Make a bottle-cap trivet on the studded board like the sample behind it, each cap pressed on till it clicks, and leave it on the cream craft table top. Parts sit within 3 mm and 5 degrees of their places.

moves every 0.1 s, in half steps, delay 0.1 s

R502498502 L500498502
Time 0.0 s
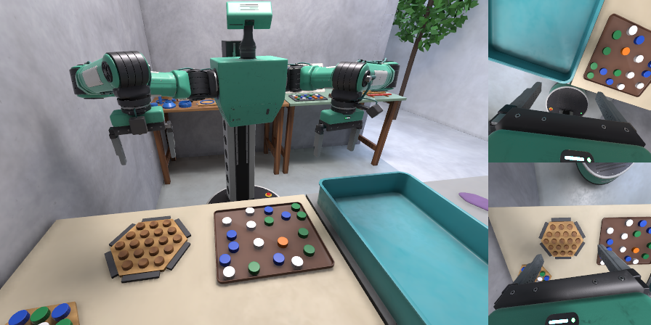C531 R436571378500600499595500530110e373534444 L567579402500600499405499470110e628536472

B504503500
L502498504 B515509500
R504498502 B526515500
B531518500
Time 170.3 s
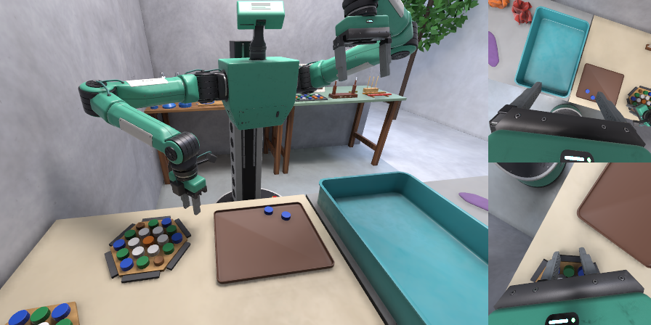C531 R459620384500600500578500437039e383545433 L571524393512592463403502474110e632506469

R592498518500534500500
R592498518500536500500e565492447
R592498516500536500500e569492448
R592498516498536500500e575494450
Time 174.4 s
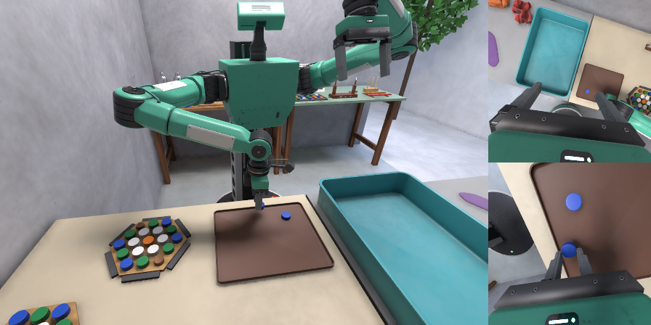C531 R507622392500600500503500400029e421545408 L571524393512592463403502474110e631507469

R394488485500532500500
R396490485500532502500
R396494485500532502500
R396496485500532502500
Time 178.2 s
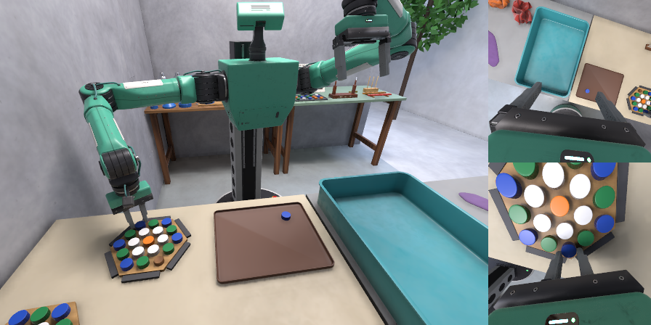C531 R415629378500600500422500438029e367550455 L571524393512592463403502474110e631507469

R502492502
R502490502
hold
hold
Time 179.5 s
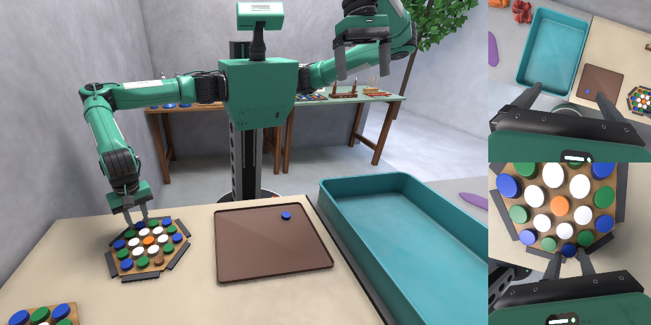C531 R415629378500600500422500437034e367550455 L571524393512592463403502474110e631507469

R545464505
R573466506
R595474508e531484450
R608484511e536484442
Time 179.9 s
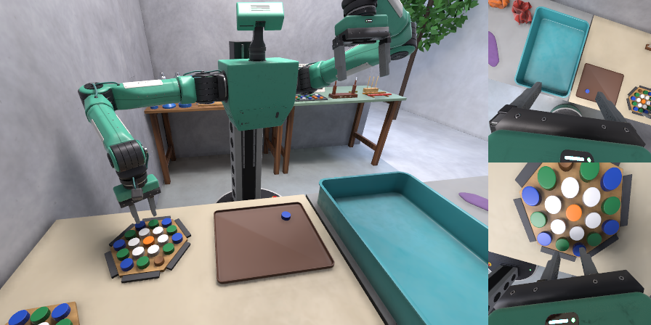C531 R424623379500600499422499437039e369549452 L571524393512592463403502474110e631507469

R612488510e544484437
R612492512e549488434
R610494510e557490432
R612496510e559490433
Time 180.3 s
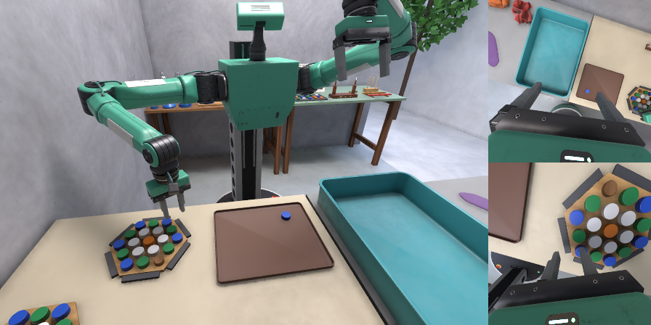C531 R447620380499600500422499438039e378546439 L571524393512592463404502474110e631507469

R612496510e567488432
R612496510
R614496510
R612498510
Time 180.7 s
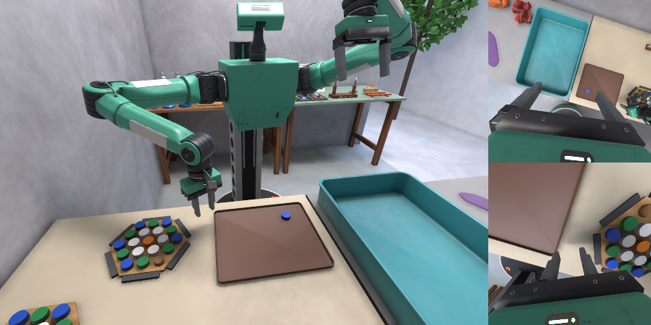C531 R470620382500600500422499437039e391544426 L571524393512592463403502474110e631507469

R610500510
R612498510e593494446
R614498510e599494449
R612500510e602500455
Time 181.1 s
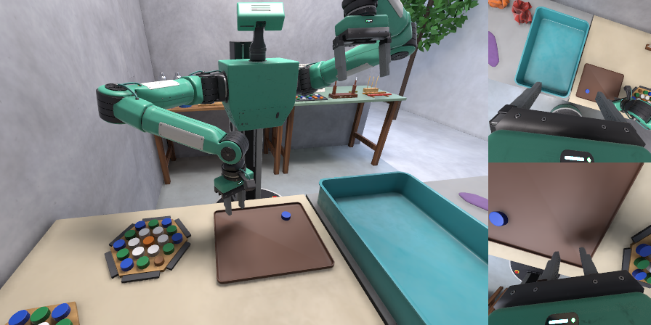C531 R494620383500600500422500437039e409543413 L571524393512592463403502474110e631507469

R610504510e602508461
R610506510e601508467
R602506509e598510473
R589510509e588514481
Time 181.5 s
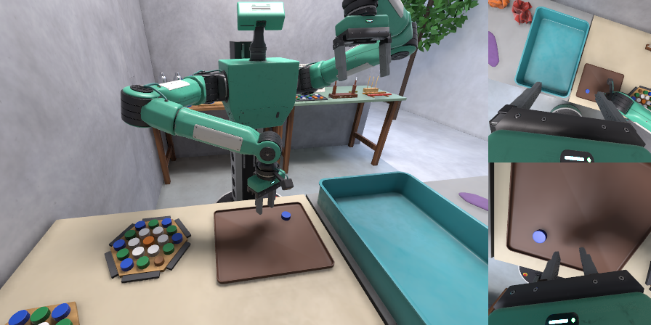C531 R517621385499600500422500437039e430543405 L571524393512592463403502474110e631507469

R565514507e565514489
R543518505e546514493
R523514504
R508508503
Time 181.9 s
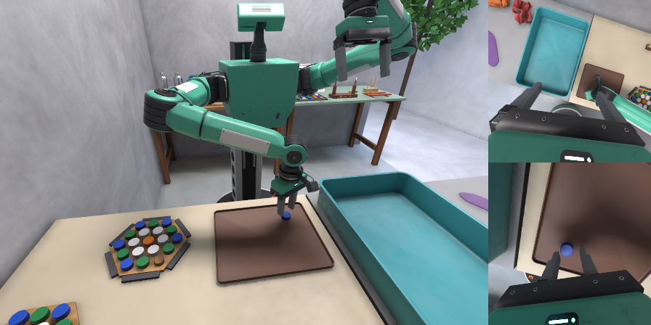C531 R532624386500600500422499437039e444546402 L571524393512592463403502474110e631507469

R500506504
hold
hold
hold
hold
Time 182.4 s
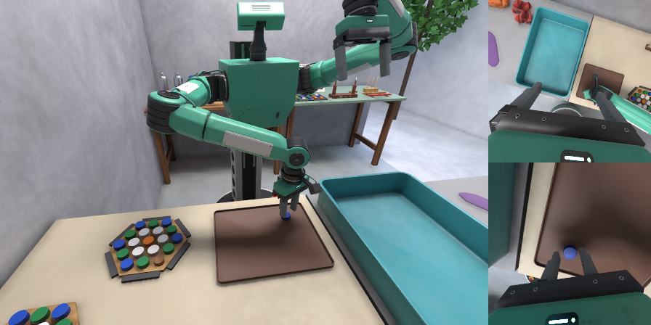C531 R533626386500600500422500437039e445546402 L571524393512592463403502474110e631507469

R498500500
hold
hold
R498498502
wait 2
R500506504
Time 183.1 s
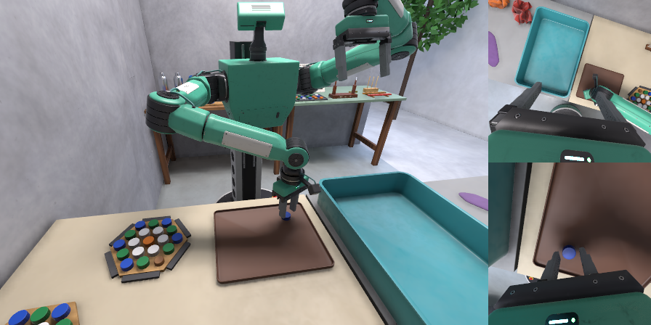C531 R533626386500600500422500437039e445546402 L571524393512592463403502474110e631507469

R501514506502498500500
R500518504
R500514502500500500500
hold
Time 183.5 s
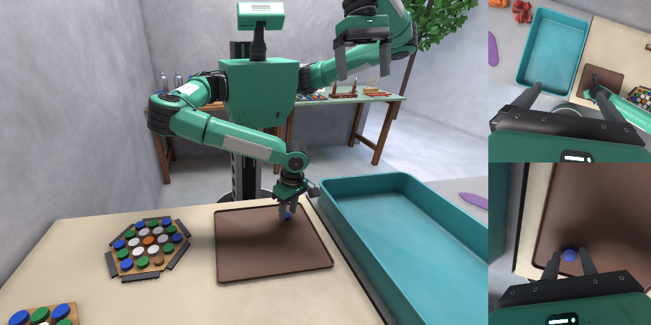C531 R533629386500600500423500437039e445548402 L571524393512592463403502474110e631507469

R498502502
hold
R498500502500500500461
R500498502
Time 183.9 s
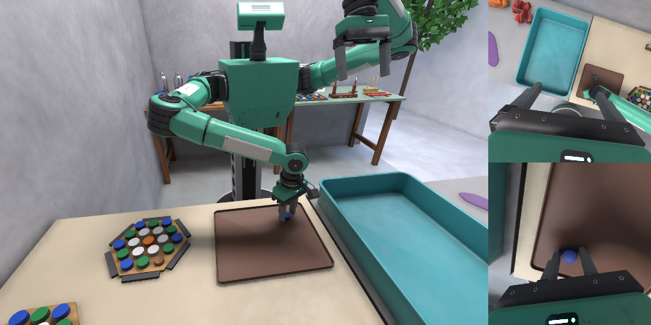C531 R533630386500600500422500437039e445549402 L571524393512592463403502474110e631507469

hold
hold
R498488500
R494474499
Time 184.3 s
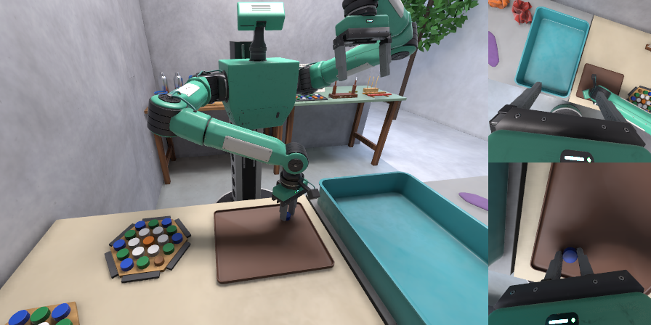C531 R533630386500600500422500437030e445549402 L571524393512592463403502474110e631507469

R475462491
R450460479
R426468468
R413478461
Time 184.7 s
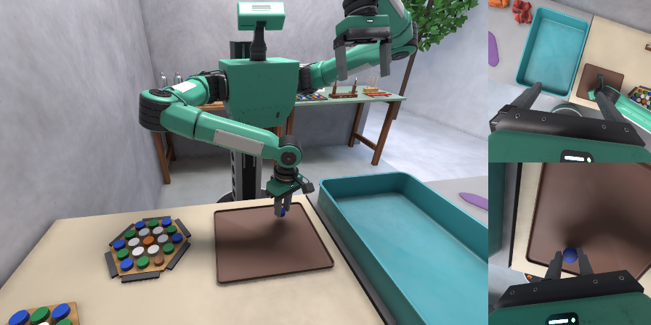C531 R526623383500600500422500437030e440546403 L571524393512592463403502474110e631507469

R407486460
R407490460e430492522
R407492458
R407494458
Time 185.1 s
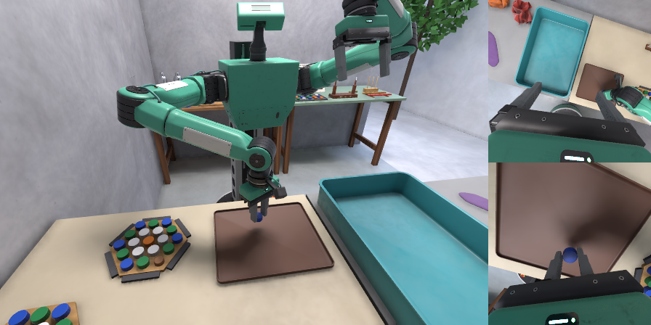C531 R506620374500600500422500437030e424544407 L571524393512592463403502474110e631507469

R405496458
R407498460
R407498458
R407498458e458500523
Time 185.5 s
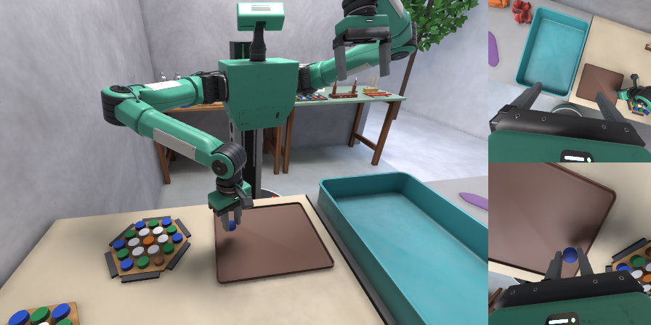C531 R486620365500600500422500437030e411545412 L571524393512592463403502474110e631507469

R407498460
R409498459
R407502460
R407500458
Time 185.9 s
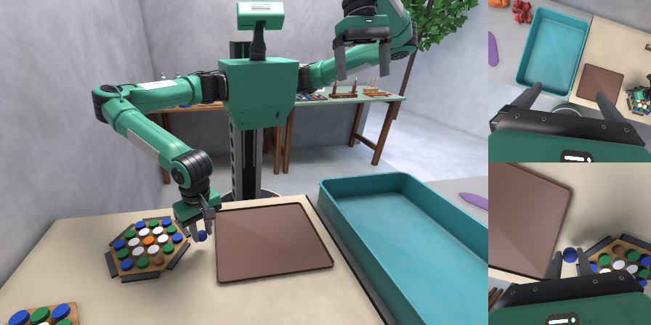C531 R466620356500600501422500437030e401545418 L571524393512592463403502474110e631507469

R411502461
R420504464
R430506469e491506507
R449508477e498500502
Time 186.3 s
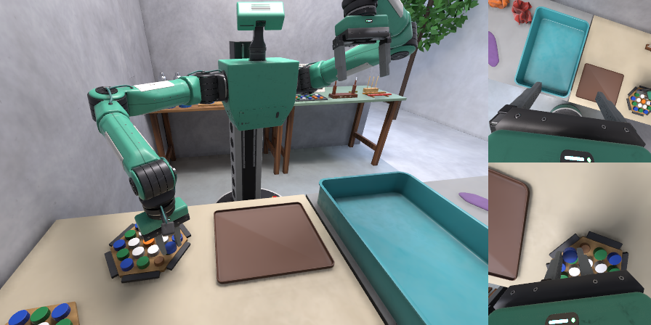C531 R448621348500600501422501437030e395547422 L571524393512592463403502474110e631507469

R466510485498500500500
R483508494
R496506500
R500502502
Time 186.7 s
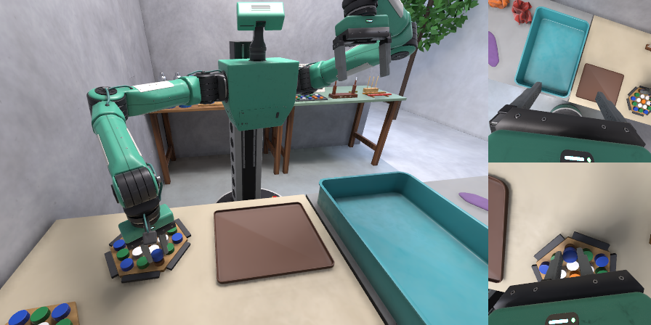C531 R442624345500600500422500437030e394547423 L571524393512592463403502474110e631507469

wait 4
R502496502
R504496504
hold
hold
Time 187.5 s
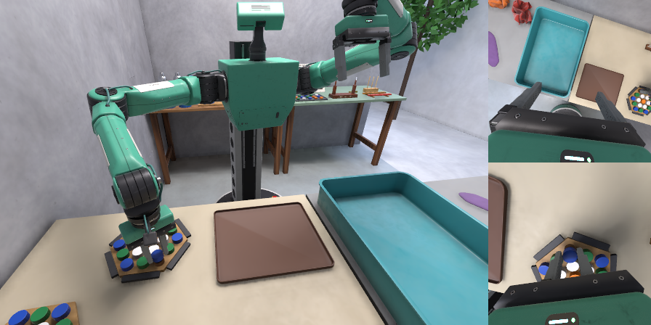C531 R442624345500600500422500437030e395548422 L571524393512592463403502474110e631507469

R500496502
hold
R500500502
R500506502
R502512500
R502516500
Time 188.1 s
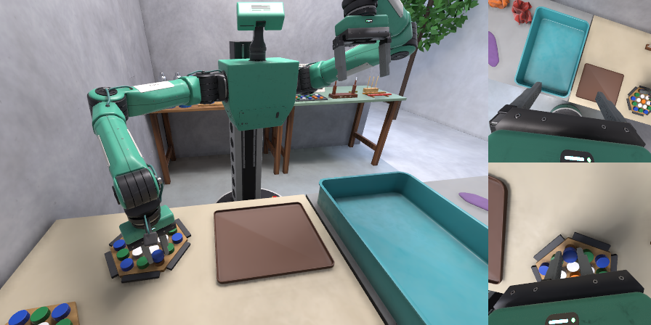C531 R442625345500600500422500437030e395548422 L571524393512592463403502474110e631507469

R500518502
R500516504
R502512504
R502510504
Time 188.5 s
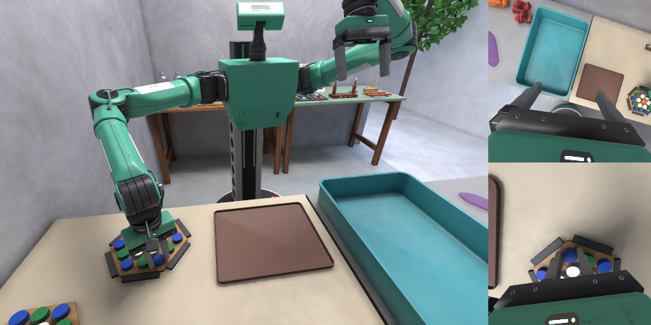C531 R442628344500600500422500437030e395549422 L571524393512592463403502474110e631507469

R502512504
hold
R500510504
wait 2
R500500504
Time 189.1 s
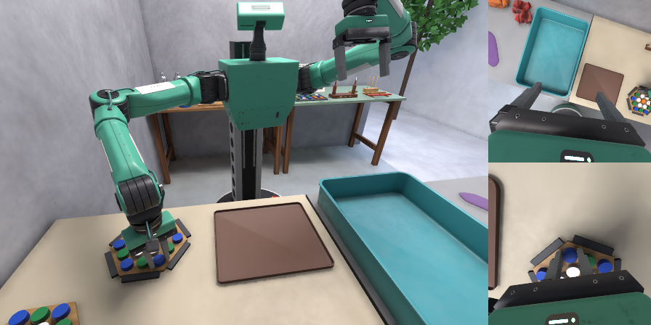C531 R442629344500600500422500437030e396550422 L571524393512592463403502474110e631507469

R500490504
hold
hold
R502492504
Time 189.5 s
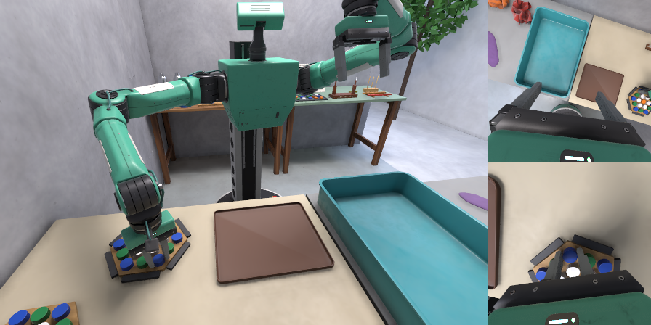C531 R442628345500600500422500437030e395549422 L571524393512592463403502474110e631507469

hold
hold
hold
R500498502
R500502502500500500510
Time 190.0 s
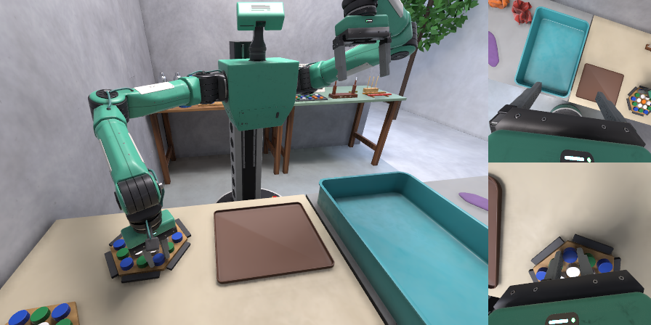C531 R442628345500600500422500437030e395549422 L571524393512592463403502474110e631507469

R502502502500500500505
hold
hold
R500496502
R500482502
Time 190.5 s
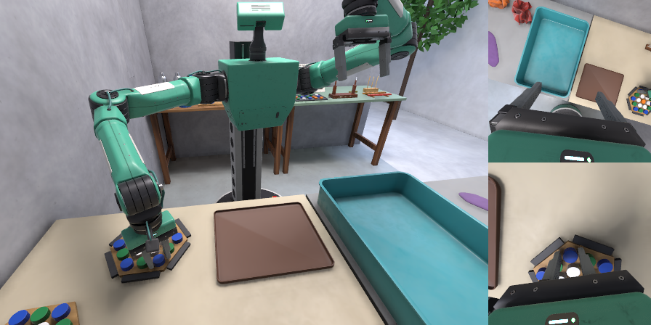C531 R442629344500600500422500437035e395550422 L571524393512592463403502474110e631507469

R499462506500500500519
R488442519
R473430533500500500540
R461424548500500500526
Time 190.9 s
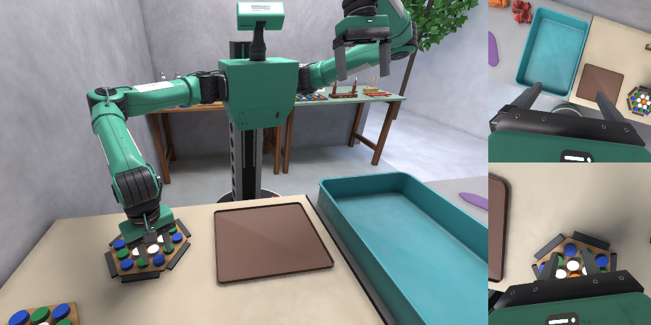C531 R441622346500600500422500437054e393547424 L571524393512592463403502474110e631507469

R454424559500500500527
R452426561
R456430557500500502510
R468446544e472488535
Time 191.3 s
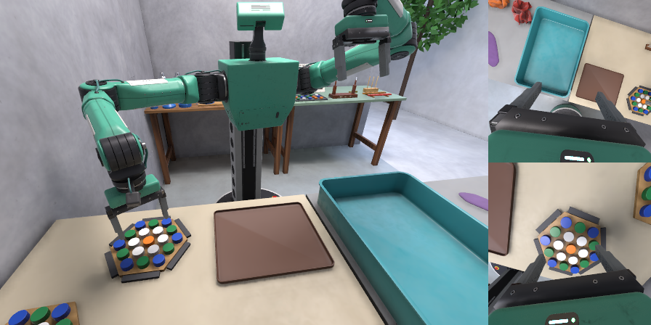C531 R432607357500600499422500437101e381544435 L571524393512592463403502474110e631507469

R481462528502500500500
R493480513
hold
hold
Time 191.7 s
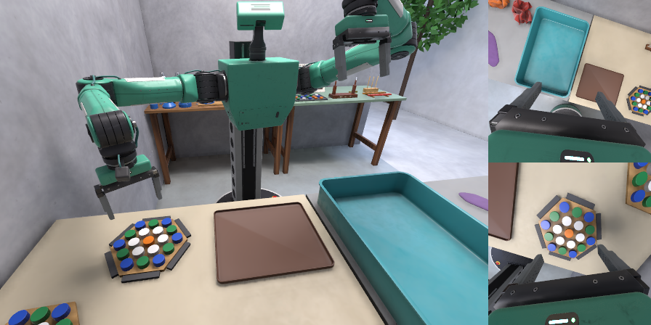C531 R427598363500600500422500437110e376543442 L571524393512592463404502474110e632507469

hold
hold
hold
hold
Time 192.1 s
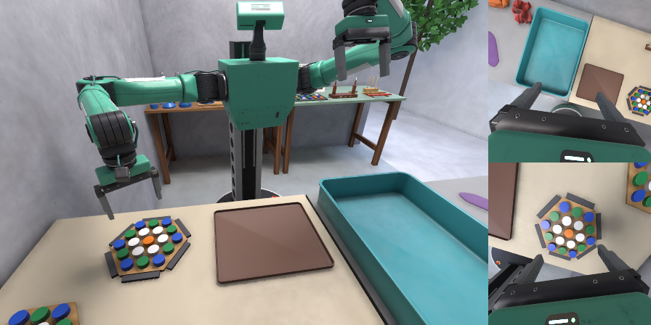C531 R427599363500600500422500437110e376543441 L571524393512592463403502474110e631507469

hold
hold
hold
hold
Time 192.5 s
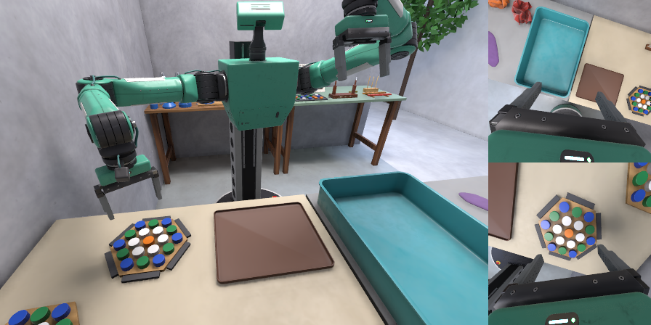C531 R427599363500600500422500437110e376543441 L571524393512592463403502474110e631507469

done
